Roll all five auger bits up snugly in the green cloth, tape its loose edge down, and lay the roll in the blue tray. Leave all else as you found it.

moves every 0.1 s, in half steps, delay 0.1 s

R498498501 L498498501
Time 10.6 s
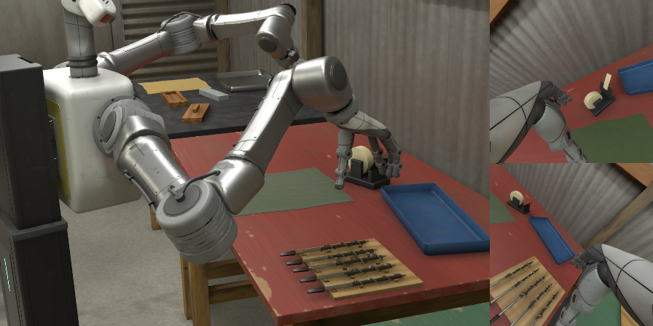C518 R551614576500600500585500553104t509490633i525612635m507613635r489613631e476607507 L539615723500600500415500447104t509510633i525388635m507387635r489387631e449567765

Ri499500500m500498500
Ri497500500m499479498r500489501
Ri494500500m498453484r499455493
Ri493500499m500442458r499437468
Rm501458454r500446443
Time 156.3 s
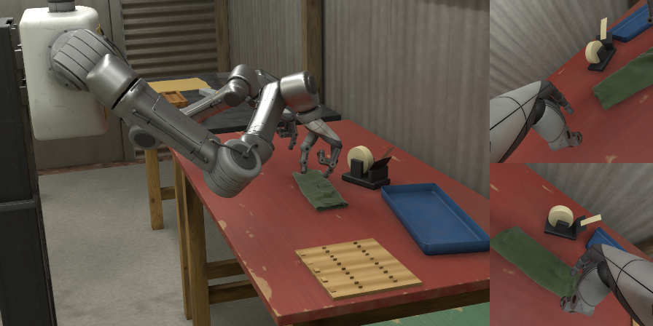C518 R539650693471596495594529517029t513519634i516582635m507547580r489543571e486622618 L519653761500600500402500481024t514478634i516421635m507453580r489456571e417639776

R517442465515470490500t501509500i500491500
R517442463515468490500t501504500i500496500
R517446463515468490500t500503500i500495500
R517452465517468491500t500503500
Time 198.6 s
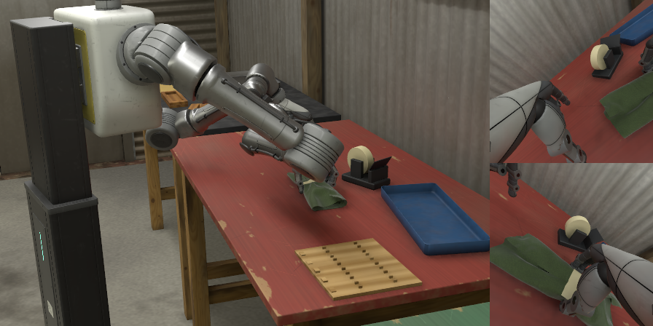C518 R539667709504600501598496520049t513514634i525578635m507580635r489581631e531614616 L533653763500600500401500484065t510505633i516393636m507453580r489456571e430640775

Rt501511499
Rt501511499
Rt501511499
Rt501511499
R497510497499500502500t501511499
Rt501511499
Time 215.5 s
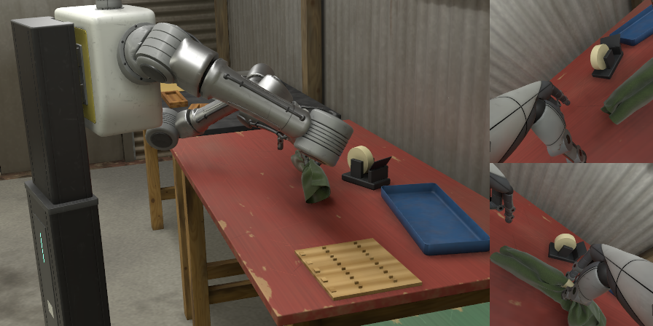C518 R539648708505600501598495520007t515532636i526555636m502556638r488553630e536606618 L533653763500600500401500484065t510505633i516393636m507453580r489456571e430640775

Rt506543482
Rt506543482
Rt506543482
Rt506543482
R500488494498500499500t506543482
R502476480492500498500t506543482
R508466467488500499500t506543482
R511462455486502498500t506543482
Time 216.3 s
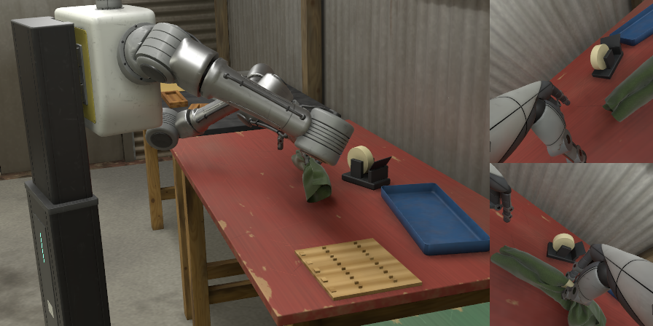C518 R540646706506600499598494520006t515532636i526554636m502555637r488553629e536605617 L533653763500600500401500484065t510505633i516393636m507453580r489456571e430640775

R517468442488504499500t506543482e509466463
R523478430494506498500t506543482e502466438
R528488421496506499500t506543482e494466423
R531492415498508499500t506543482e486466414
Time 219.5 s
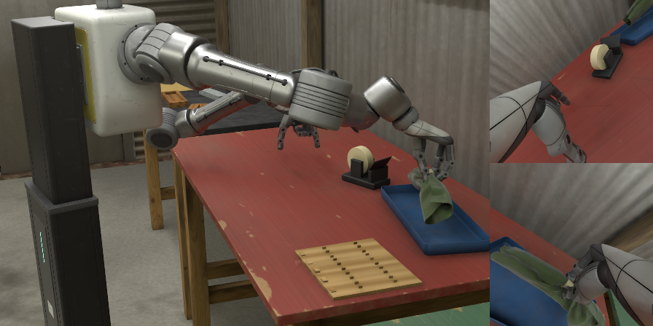C518 R605642649506599490600494505006t515532636i526554636m502555637r488552629e530576577 L533653763500600500401500484065t510505633i516393636m507453580r489456571e429640775

R500550494t506543482e499532510
R497544495502500501500t506543482e498528508
R497534497504500501500t506543482e498522506
R496528499508500502500t506543482e497518503
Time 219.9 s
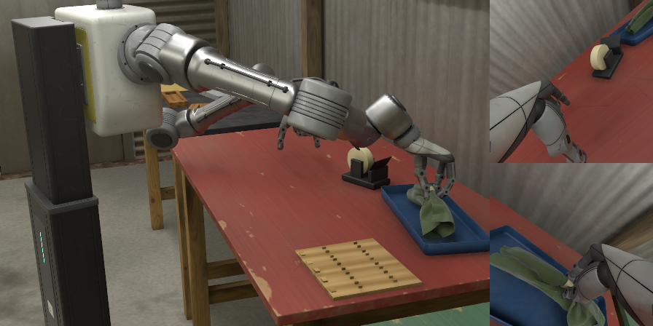C518 R606653648506599490600495505006t515532636i526554636m502555637r488552629e530582578 L533653763500600500401500484065t510505633i516393636m507453580r489456571e429640775

R496524499508500502500t506543482e496518501
R498522499508500500500t506543482e496516501
R496524499508500500500t506542482
R494526498t506542482
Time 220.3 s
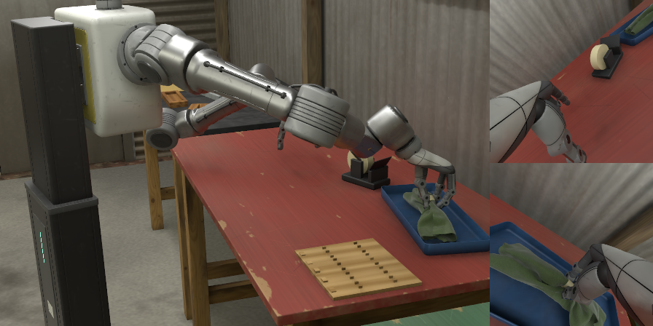C518 R606658648505600496600496504005t515533636i526554636m502554637r488552629e529584578 L533653763500600500401500484065t510505633i516393636m507453580r489456571e429640775

R494524498503500503500t506543482
Rt506541483i494481491m503487493
Rt505536487i495484493m504489495r500501501
R495522496499500502500t504531490i496486494m504491496r500502501
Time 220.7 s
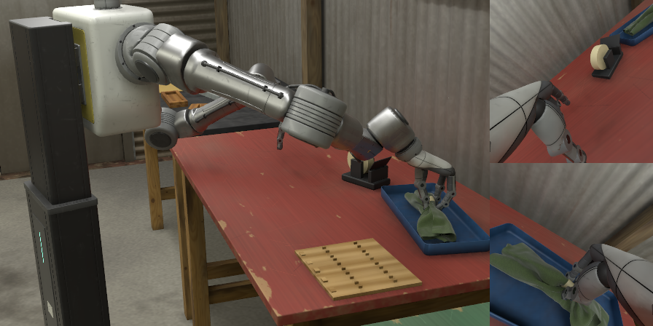C518 R606659648504600499600496505006t515532636i526554636m502554636r488552629e528585578 L532653763500600500401500484065t510505633i516393636m507453580r489456571e430639775

Rt503525493i498488496m504492497
Rt503519496i499491497m500492497r500502501
Rt502518496i497492497m500492497
R494514498502500501500t501511497i499500500m500500498r500507502
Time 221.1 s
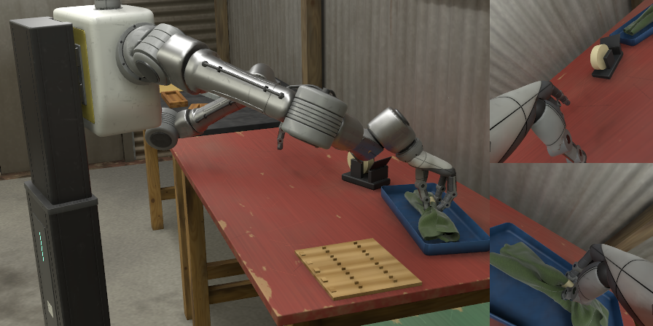C518 R606659648504600498600496505008t515531636i526556636m507557638r488554630e528585578 L533653763500600500401500484065t510505633i516393636m507453580r489456571e430640775

R494506498504500501500t499496498i500515501m500510498r500516502
R494502498t498486498i501525500m500527498r500528501
R494498498t497484498i499521498r500521500
Rt498485498i499518498m500515499r500512499
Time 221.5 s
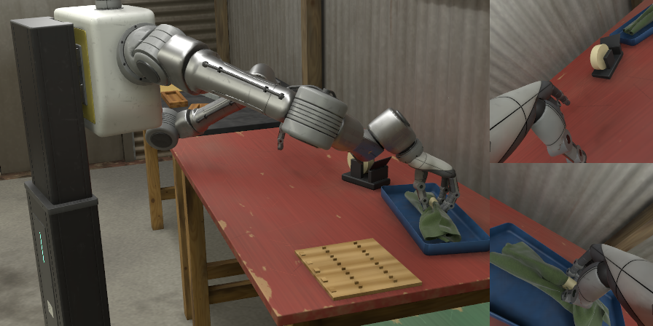C518 R606660648503600500600497505025t515527635i526568637m507568636r488570633e528585577 L533653763500600500401500484065t510505633i516393636m507453580r489456571e430640775

R496496501t499493499m500507500r500507499
Rt500499500m500503500
R498502501t500502500i500501500
hold
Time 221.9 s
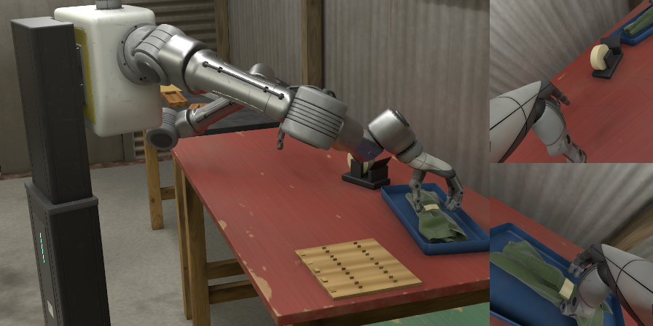C518 R606660648504600500600496505056t513514634i525586635m507585636r488585632e528585577 L533653763500600500401500484065t510505633i516393636m507453580r489456571e430640775

R496502499
R496500499
R498500501
R498500501
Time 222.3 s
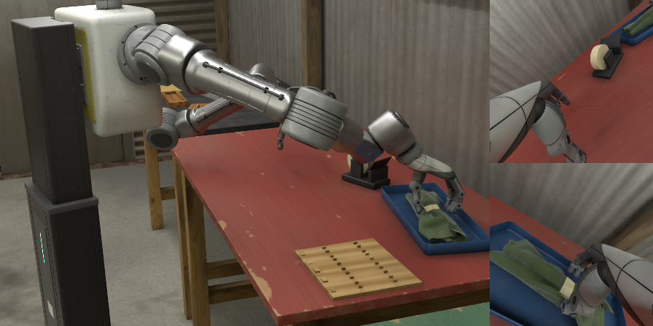C518 R606661648504600500600496505054t513516634i525586635m507585636r488587631e528585577 L533653763500600500401500484065t510505633i516393636m507453580r489456571e430640775

R498502501
R498502499
hold
R498500499
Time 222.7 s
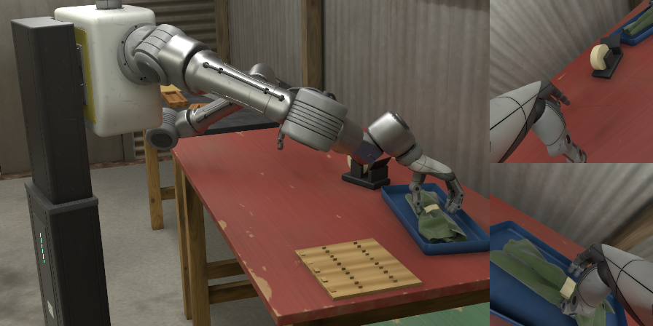C518 R606661648504600500600496505054t513516634i525586635m507585636r488587631e528586577 L533653763500600500401500484065t510505633i516393636m507453580r489456571e430640775

R498500501
hold
hold
hold
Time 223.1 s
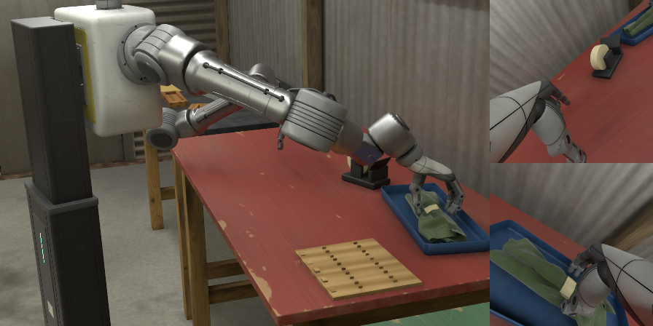C518 R606662648504600500600496505054t513516634i525586635m507585636r488587631e528586577 L533653763500600500401500484065t510505633i516393636m507453580r489456571e430640775

hold
R496482499
R496464499
R494450500
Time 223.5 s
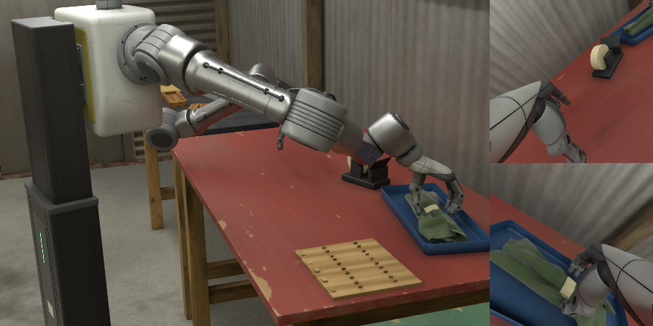C518 R606661648504600500600496505054t513516634i525586635m507585636r488587631e527586577 L533653763500600500401500484065t510505633i516393636m507453580r489456571e430640775

R489446501
R487450500
R489458501
R494474500
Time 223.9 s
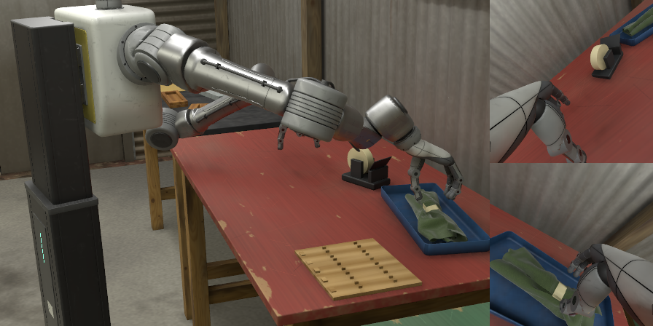C518 R604651648504600500600496505054t513516634i525586635m507585636r488587631e527580574 L533653763500600500401500484065t510505633i516393636m507453580r489456571e430640775

hold
hold
hold
R488502499499498512500e510488509
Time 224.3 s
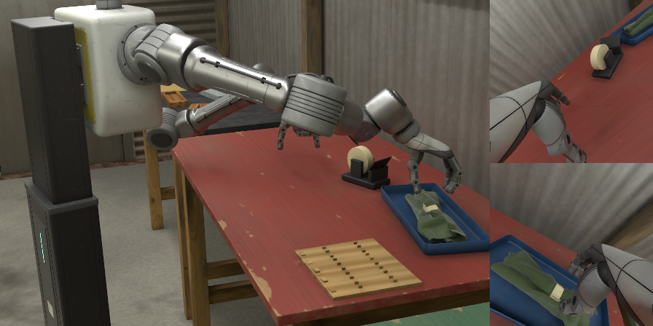C518 R604648648504600500600496505054t513516634i525586635m507585636r488587631e527578574 L533653763500600500401500484065t510505633i516393636m507453580r489456571e430640775

R478508498499498525500e512480510
R475508499499498531500
R475510499497496532500
R479514500496496526500
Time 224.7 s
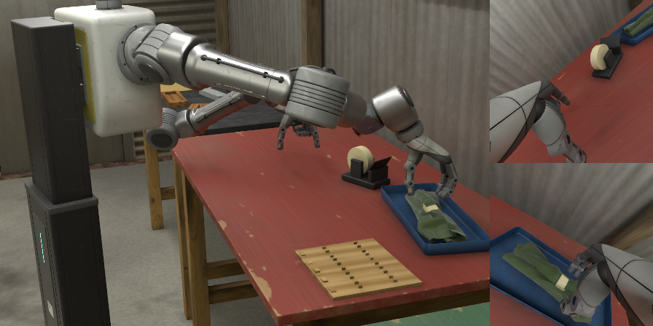C518 R600650647486599499599514506054t513516634i525586635m507585636r488587631e529575575 L533653763500600500401500484065t510505633i516393636m507453580r489456571e430640775

R484518499499498518500
R488520499499498510500
R494520500
R496520501
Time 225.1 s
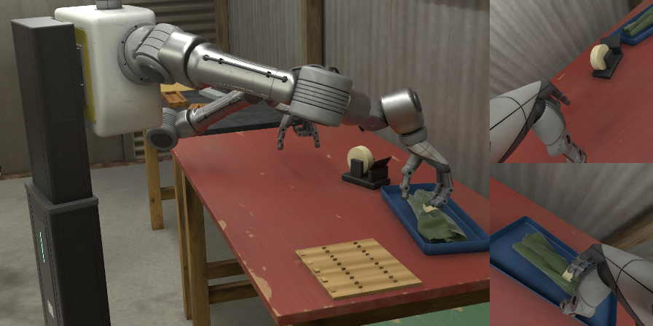C518 R596654647474597498596526508054t513516634i525586635m507585636r488587631e531575577 L533653763500600500401500484065t510505633i516393636m507453580r489456571e430640775

R496516501
R498508499
hold
Rm500502500
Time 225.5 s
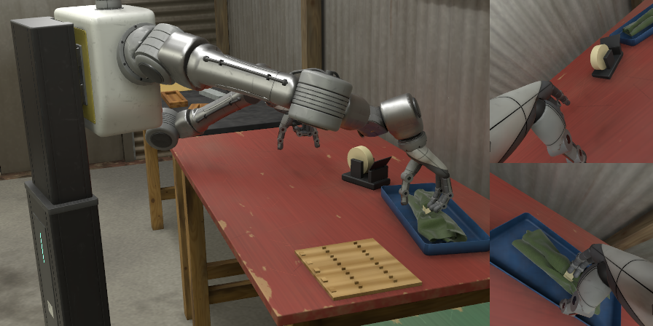C518 R596657647475597498596525508053t513516634i525585635m507584635r488587631e531577578 L533653763500600500401500484065t510505633i516393636m507453580r489456571e430640775

hold
Ri500502500m499503500
R494498500
R487494500m499504501
R482494499
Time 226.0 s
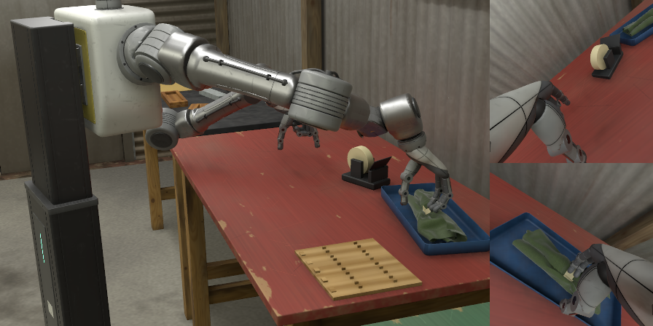C518 R596657647475597498596525508054t513516634i525585635m506585635r488587631e531577578 L533653763500600500401500484065t510505633i516393636m507453580r489456571e430640775

R480496498m500502501
R480498498m501499500
R479502500i500499500
R484506499
